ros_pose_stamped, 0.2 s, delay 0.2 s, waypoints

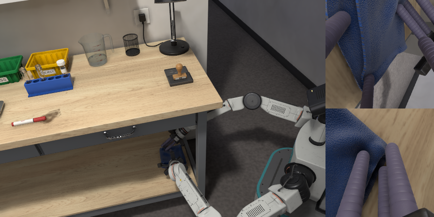R 853 171 279, 50 61 -61, 51 36 78, 27. L 747 239 289, 56 -62 -56, 42 -36 83, 101. Camera 97 1112 1605, 48 -61 -64, -83 -56 -9
right_pose: {position: {x: 0.8531, y: 0.1708, z: 0.2792}, orientation: {x: 0.369, y: 0.817, z: 0.427, w: 0.114}}
right_gripper: {position: 0.0274}
left_pose: {position: {x: 0.7467, y: 0.2387, z: 0.2889}, orientation: {x: 0.811, y: 0.346, z: 0.154, w: 0.446}}
left_gripper: {position: 0.1007}

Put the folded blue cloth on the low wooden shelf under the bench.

right_pose: {position: {x: 0.8528, y: 0.1695, z: 0.3041}, orientation: {x: 0.371, y: 0.817, z: 0.427, w: 0.111}}
left_pose: {position: {x: 0.7463, y: 0.2389, z: 0.2863}, orientation: {x: 0.814, y: 0.345, z: 0.151, w: 0.443}}
left_gripper: {position: 0.1009}
